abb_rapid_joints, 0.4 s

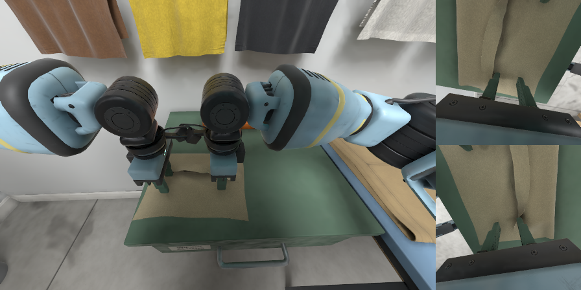R joints 129 16 -83 106 94 -96 -1, 444 -9 833, 0 0 -100, 100 3 0, 36. L joints 139 37 -94 121 100 -88 -6, 437 130 831, 1 0 -100, -100 -2 -1, 36. Torso joints 251. Base. Head 0 45. Camera 242 0 1153, 71 0 -71, 0 -100 0
T_ROB_R: MoveAbsJ [128.7,16.0,-83.2,106.4,94.2,-96.3,-0.9], vmax, fine, tool0;
T_ROB_R: g_MoveTo 35.9;
T_ROB_L: MoveAbsJ [138.9,37.4,-94.4,120.5,99.8,-87.8,-6.4], vmax, fine, tool0;
T_ROB_L: g_MoveTo 36.3;
Set_torso [250.8];
Set_base [0.0,0.0,0.0];
Set_head [-0.1,45.0];

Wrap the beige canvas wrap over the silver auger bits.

T_ROB_R: MoveAbsJ [129.1,16.3,-82.1,111.2,95.5,-96.9,3.7], vmax, fine, tool0;
T_ROB_L: MoveAbsJ [139.7,38.2,-93.1,125.4,101.1,-88.3,-2.3], vmax, fine, tool0;
Set_head [-0.2,44.9];
